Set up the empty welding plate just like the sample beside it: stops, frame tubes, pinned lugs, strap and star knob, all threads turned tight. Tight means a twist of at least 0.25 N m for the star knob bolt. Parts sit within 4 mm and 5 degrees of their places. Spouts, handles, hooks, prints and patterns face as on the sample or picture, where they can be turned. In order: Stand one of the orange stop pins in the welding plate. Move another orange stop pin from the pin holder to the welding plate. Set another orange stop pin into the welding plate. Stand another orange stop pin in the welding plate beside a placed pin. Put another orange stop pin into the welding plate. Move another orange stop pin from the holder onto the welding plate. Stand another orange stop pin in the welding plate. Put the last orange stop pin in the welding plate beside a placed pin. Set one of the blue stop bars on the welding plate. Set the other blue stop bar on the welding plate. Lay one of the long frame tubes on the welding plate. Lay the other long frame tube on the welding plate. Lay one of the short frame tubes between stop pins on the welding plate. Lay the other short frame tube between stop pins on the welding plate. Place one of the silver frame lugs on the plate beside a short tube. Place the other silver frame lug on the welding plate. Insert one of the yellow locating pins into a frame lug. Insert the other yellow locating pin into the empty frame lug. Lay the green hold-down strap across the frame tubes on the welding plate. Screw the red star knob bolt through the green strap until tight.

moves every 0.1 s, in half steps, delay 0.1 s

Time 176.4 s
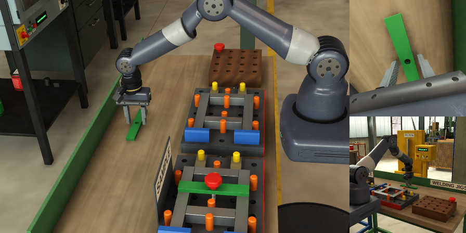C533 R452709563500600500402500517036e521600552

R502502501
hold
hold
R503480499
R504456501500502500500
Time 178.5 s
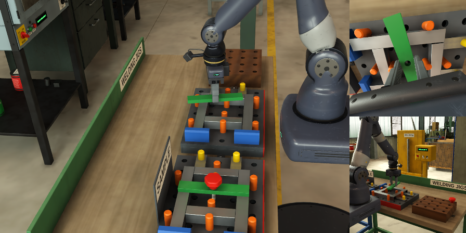C533 R524686560499600501507499600030e572557547

R523508498500514500500
R507500500
hold
hold
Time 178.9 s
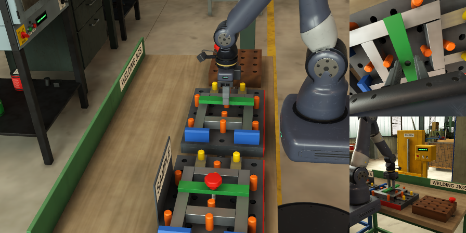C533 R528688560499600501516499599030e573557547

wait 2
R500498500
hold
R499498502
hold
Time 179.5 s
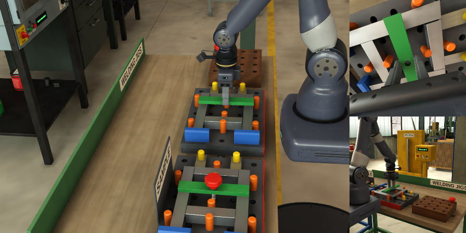C533 R528688560499600501516499599030e572557547

hold
R499506497501502498500
R499516494499502497500
R498518496
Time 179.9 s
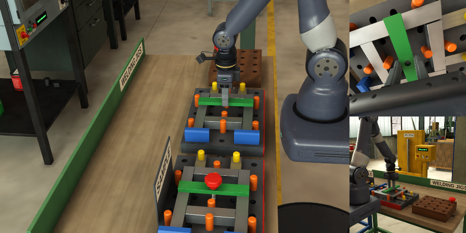C533 R528690560500600501517499599030e569558547

R500512500
R502504501
hold
hold
R502502501500500500510
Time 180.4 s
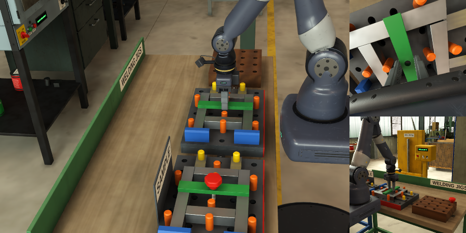C533 R527692560500600500517500599030e567559548

R502502501500500500505
hold
hold
R502490501
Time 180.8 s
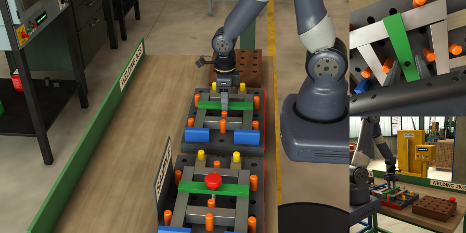C533 R528692560500600500517500599035e567559548

R502472501
R503460521500494500522
R503458554500486500500
R504466582500480500500
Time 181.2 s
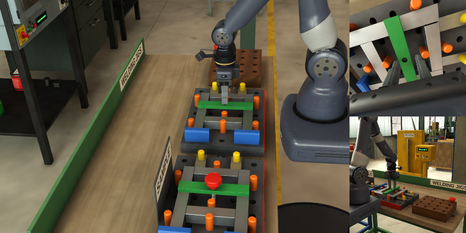C533 R528686563500600500513500599041e572557547

R504478596500476500500
R503488600500474500500
R504496603500472500500
R504498603501472498500
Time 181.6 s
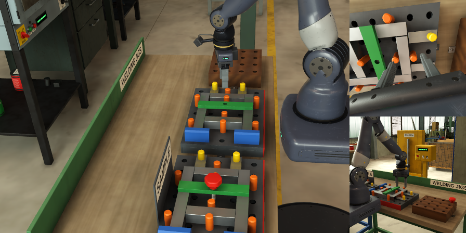C533 R529682587500600500492500600057e574558556

R504498606503472499500
R504500603502474501500
R504500603500474500500
R504500603501472498500
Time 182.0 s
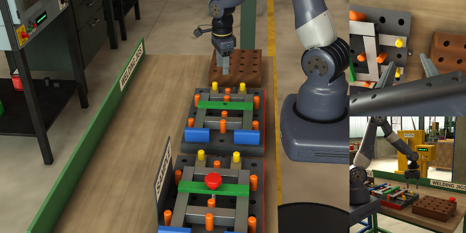C533 R530681610500600500472500596057e572562568

R503500605503472499500
R504500603502474501500
R505498601500474500500
R505498601500474500500
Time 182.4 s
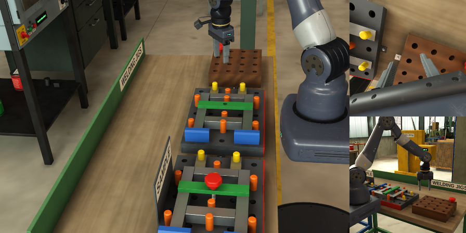C533 R531682630500600500455500589057e570566577

R504498603500474500500
R503500600502474501500
R504500603502472501500
R505502601500474500500
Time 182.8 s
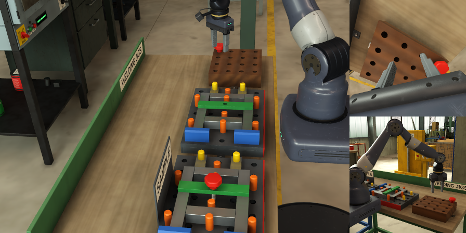C533 R531682656500600500435500576057e568578593

R503506600501474498500
R503512583503478499500
R503516557502486501500
R502512530502492501500
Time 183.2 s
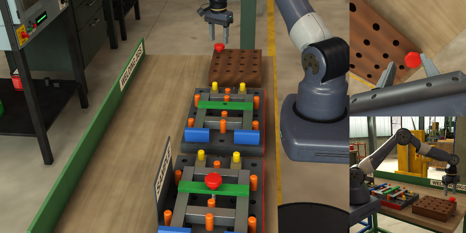C533 R532684674501600500424501565057e567590605

R501504510
hold
hold
hold
hold
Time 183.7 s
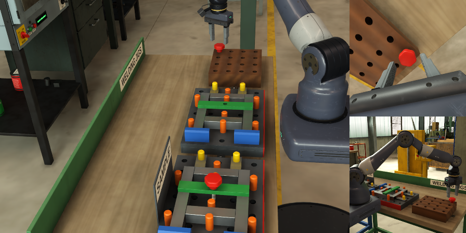C533 R532685676500600500423500564057e567591606

R501498496
R501496496
hold
hold
hold
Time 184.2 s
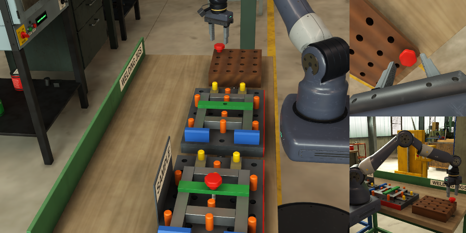C533 R532685675500600500423500564057e567590605

R502514501
R503530502499502502500
R503536502
R503530499500502500474
R501518498
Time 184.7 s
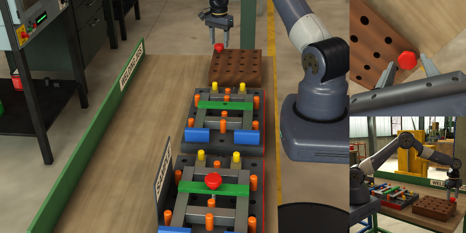C533 R533690676500600500424500565057e566593607

R501508498
hold
hold
hold
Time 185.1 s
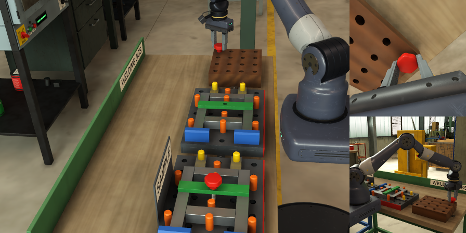C533 R533693676500600500424500565040e566594608

R501480498
R501454498
R499422497
R501404491500498500500
R500404467500488500500
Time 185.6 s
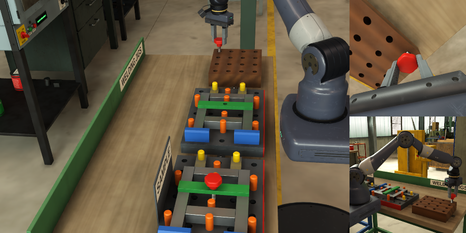C533 R533684676500600500424500565040e567590606

R500420438500476500500
R497446417500468500500
R497468407500464500500
R497486402500464500500
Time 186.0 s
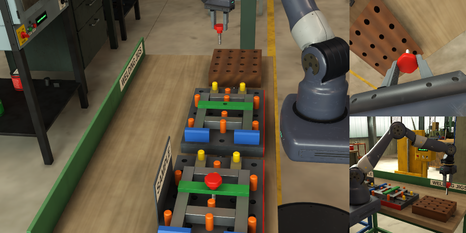C533 R532666662500600501413499549040e571574590

R499494403498464499500
R497496402498462499500
R496498404499464502500
R496500404499464502500
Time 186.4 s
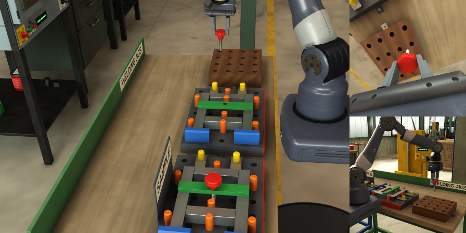C533 R531665643500600500403500526040e573566580

R498500405498464499500
R498498405498462499500
R498498405500462500500
R498500405500464500500
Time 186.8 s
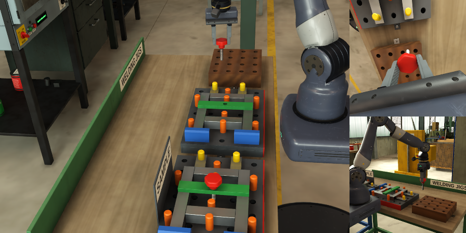C533 R530665619500600500400500494040e578559564

R498500405499464502500
R498500405497464501500
R496498404498462499500
R495498406500462500500
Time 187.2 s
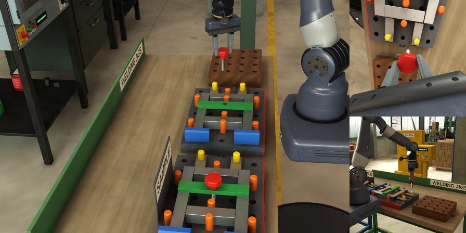C533 R529665598500600500406500467040e583555553

R498500405499464502500
R497502407497464501500
R497504407498464499500
R497512407500464500500
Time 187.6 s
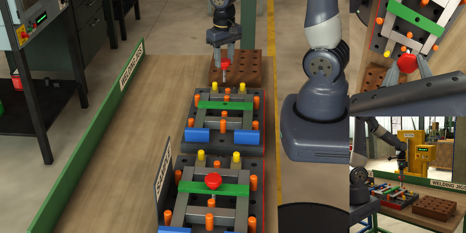C533 R528665580500600500417500444040e587554546

R497518414499466502500
R497526438497474501500
R498530463498486499500
R498518484500494500500
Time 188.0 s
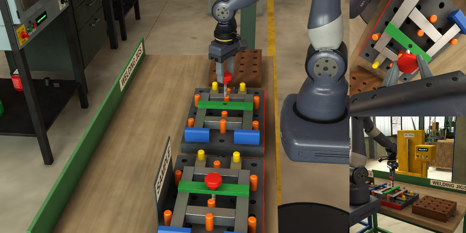C533 R528669561500600500434500425040e588553543

R501506496
R500500500
hold
hold
hold
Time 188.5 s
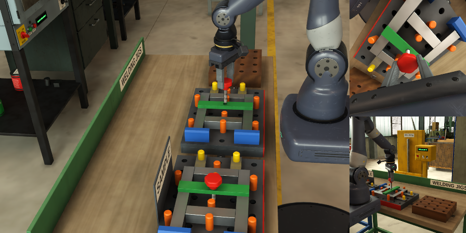C533 R527672559500600500436500423040e586553543

R501500503
R499500504
R501500503
hold
hold
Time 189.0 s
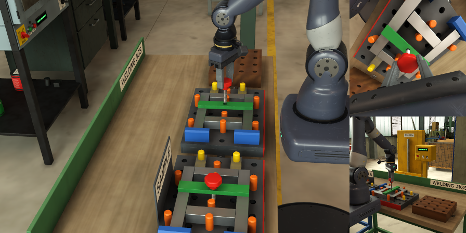C533 R527672560500600500436500424040e586553543

hold
R500500500
R499502502
R499504502
R500504500
hold
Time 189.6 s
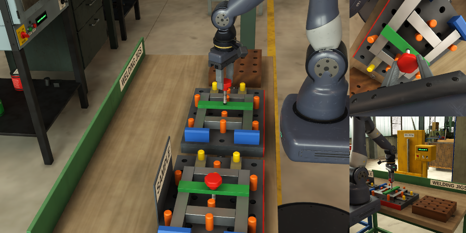C533 R527673560500600500436500424040e585554543

R502500501
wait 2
R500502500
R500504500501500498500
R500506500
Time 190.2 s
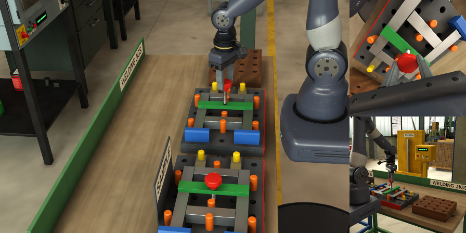C533 R527673560500600500436500424040e584554543

R500508500
R502506501
hold
hold
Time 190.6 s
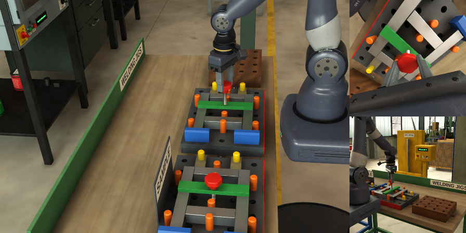C533 R527675560501600501436501424040e583554544

hold
R502516501
R502532501
R502538501499500502500
R502534501
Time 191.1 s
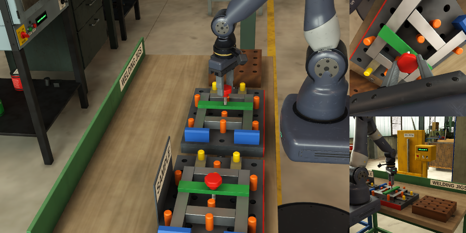C533 R527681560500600500436501423040e578555545

R502520501
hold
hold
R501500498
R501502498
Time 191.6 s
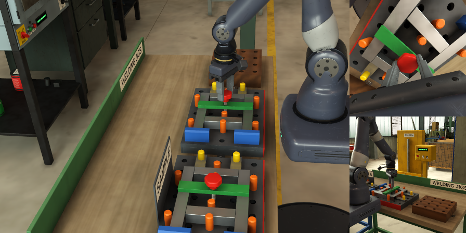C533 R528683560500600500436500424040e576556546

R502504501
R502504501
R502504501
R500504500
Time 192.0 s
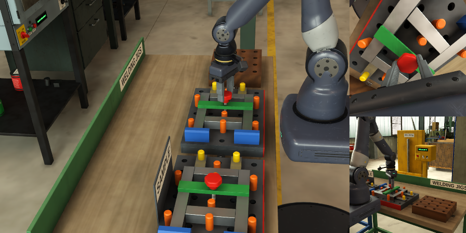C533 R528684560500600500436500424040e575556546

hold
hold
R500500500500538500500
R501500498500578500500
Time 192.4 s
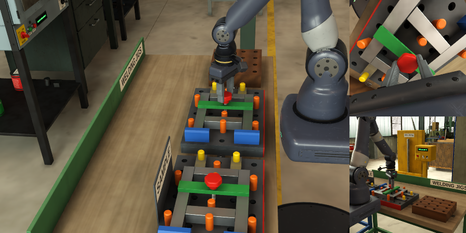C533 R528685560500600500433500426040e575556546

R501500498500596500500
R501500498500602500500
R501500498500606500500
R501500498500606500500
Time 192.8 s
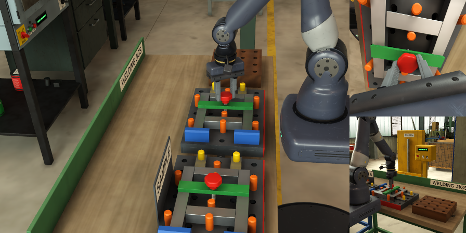C533 R528685560500600500400500491040e575556546

R501500498500604500500
R501500498500606500500
R500500500500606500500
R500500500500606500500
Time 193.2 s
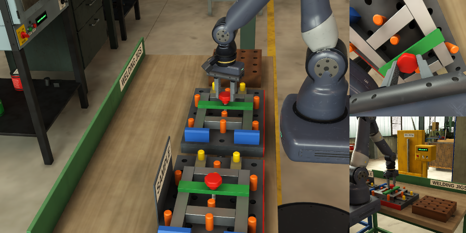C533 R528685560500600500424500565040e575556546

R500500500500606500500
R500500500500606500500
R500500500500606500500
R500500500500606500500
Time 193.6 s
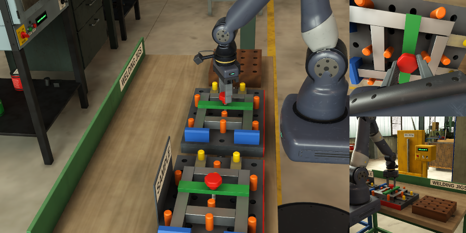C533 R528685560500600500494500600040e575556546

R500500500501606498500
R500500500501608498500
R500500500501608498500
R500500500503606499500
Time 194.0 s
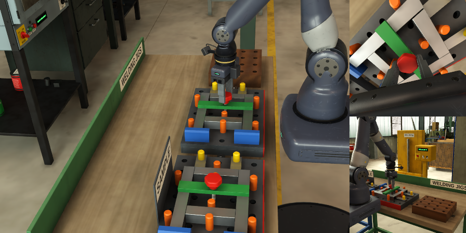C533 R528685559500600500569500573040e574556546

R500500500503604499500
R500500500501606498500
R500500500501606498500
R500500500501606498500
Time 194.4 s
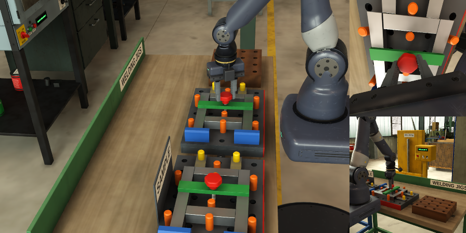C533 R528685559500600500600500501040e575556546

R502500501500606500500
R502500501500606500500
R502500501498606499500
R502500501500606500500
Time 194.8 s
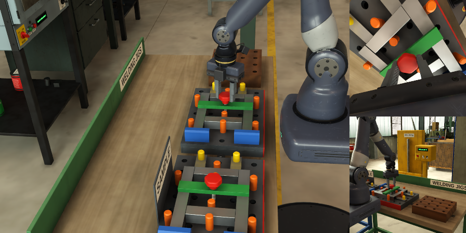C533 R528685559500600500570500429040e574556546

R502500501500598500500
R502500501500588500500
R502500501500552500500
hold
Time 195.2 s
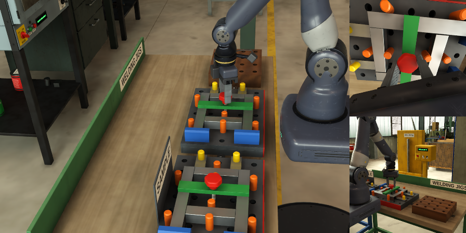C533 R528685560500600500514500401040e574556546

R503500499500502500500
hold
hold
R502500501500500500510
R502500501500500500508
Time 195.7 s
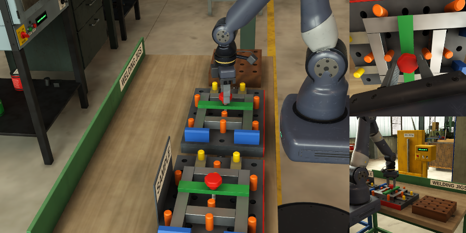C533 R528685560500600500506500400040e574556546

hold
hold
R500500500500494500500
R500500500500464500500
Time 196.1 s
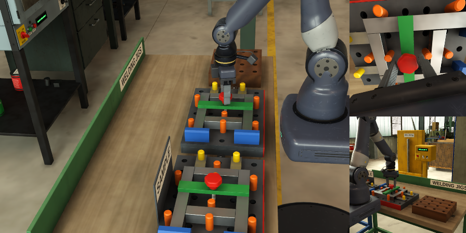C533 R528685560500600500508500400048e574556546

R500500500500432500500
R500498500498412499500
R502498501498404499500
R502500501500402500500
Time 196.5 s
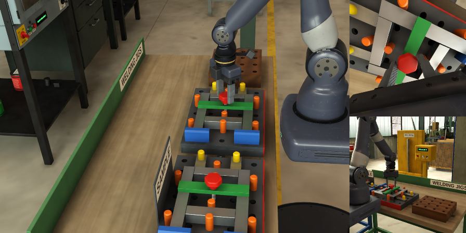C533 R528685560500600500564500423048e574556546

R500500500500398500500
R500500500500400500500
R500500500499400502500
R502498501499400502500
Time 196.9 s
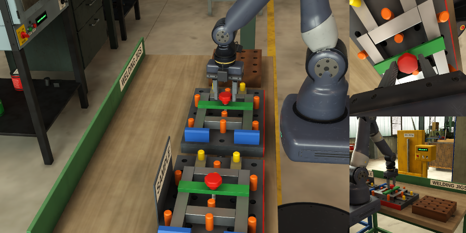C533 R528685559500600500598500480048e574556546

R502498501500400500500
R502500501500400500500
R500500500498400499500
R500500500498400499500
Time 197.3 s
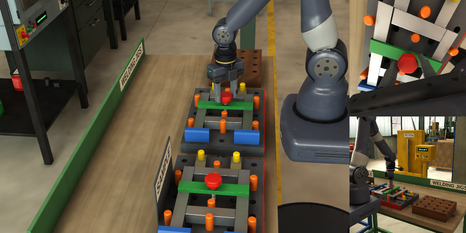C533 R528685559500600500579500561048e574556546

R500500500500400500500
R502500501500400500500
R502498501500398500500
R502498501500398500500
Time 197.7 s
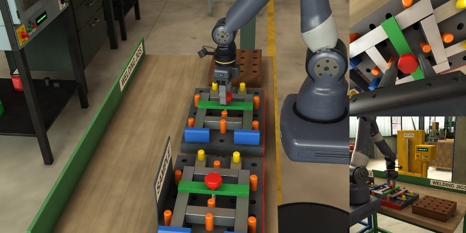C533 R528685559500600500515500599048e574556546

R500500500500400500500
R500500500500400500500
R500500500500400500500
R502500501500400500500
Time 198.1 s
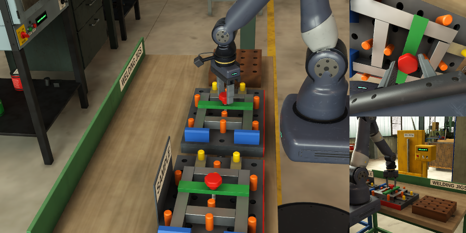C533 R528685559500600500450500587048e574556546

R502500501500400500500
R502498501500400500500
R500498500498400499500
R500500500498398499500
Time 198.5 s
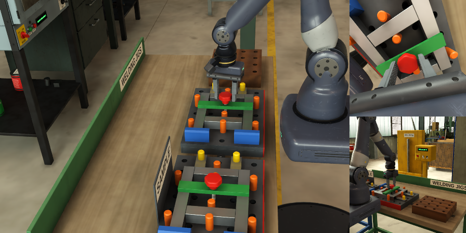C533 R528685559500600500404500529048e574556546

R500500500499400502500
R502500501499408502500
R502500501500418500500
R502500501500450500500
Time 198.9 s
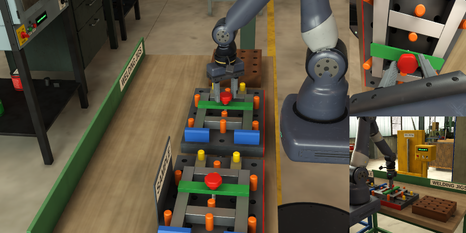C533 R528685559500600500413500451048e574556546

R500498500500482500500
hold
R500500500500502500482
hold
